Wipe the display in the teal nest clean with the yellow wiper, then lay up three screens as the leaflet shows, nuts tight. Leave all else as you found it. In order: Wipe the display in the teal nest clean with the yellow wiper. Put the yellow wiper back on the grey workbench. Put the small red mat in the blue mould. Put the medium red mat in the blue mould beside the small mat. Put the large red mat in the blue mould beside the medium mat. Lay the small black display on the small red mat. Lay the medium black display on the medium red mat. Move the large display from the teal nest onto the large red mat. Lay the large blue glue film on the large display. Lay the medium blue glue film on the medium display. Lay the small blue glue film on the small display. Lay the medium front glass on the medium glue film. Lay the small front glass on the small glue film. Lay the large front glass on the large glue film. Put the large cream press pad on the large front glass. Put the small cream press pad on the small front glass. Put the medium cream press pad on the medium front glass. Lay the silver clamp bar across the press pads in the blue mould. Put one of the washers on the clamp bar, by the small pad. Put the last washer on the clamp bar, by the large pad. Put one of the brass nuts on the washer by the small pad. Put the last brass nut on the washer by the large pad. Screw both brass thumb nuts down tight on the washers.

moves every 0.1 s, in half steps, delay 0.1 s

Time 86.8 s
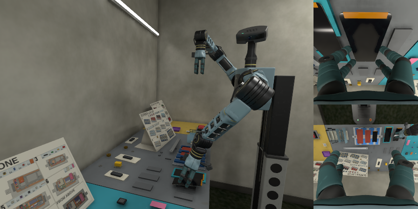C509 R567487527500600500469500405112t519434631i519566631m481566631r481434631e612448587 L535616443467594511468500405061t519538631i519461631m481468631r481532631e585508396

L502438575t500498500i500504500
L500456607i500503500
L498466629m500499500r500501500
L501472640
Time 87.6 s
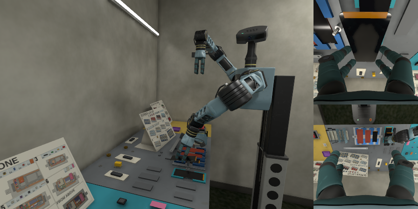C509 R567487527500600500469500405112t519434631i519566631m481566631r481434631e612448587 L536604483467594511468500405061t519538631i519461631m481467631r481533631e568514410

L549496638t500497500
L562504632
L571508628i500504500
L577512625502500501500t500498500i500503500
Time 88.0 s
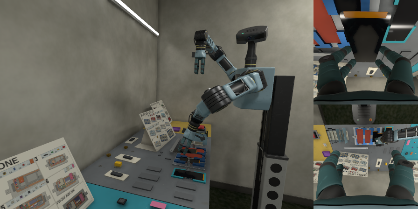C509 R567487527500600500469500405112t519434631i519566631m481566631r481434631e612448587 L544604502467594510468499405061t519538631i519461631m481468631r481532631e558521427

L578516620r500501500e478552620
L572524610m500499500e489550617
L559538588t500499500i500503500e500546598
L539558560i500502500e510544573
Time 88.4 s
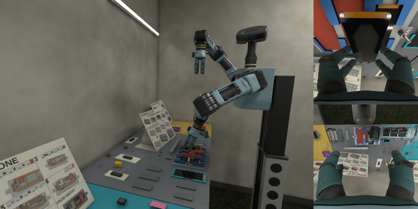C509 R567487527500600500469500405112t519434631i519566631m481566631r481434631e612448587 L555608520466593511469500405061t519538631i519461631m481468631r481533631e556530445

L522564534i500503500
L511558513t500497500i500504500m500501500r500499500
L505540503i500505499m500502499
hold
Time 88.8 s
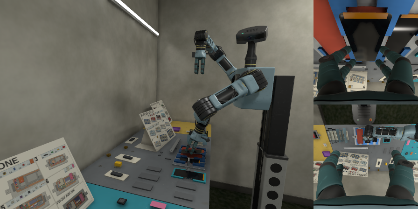C509 R567487527500600500469500405112t519434631i519566631m481566631r481434631e612448587 L557618525466593511469500405061t519538631i519461631m481468631r481532631e558535451

Li500504500
Lm500499500
Li500503500r500500499
Lt500498500r500501500
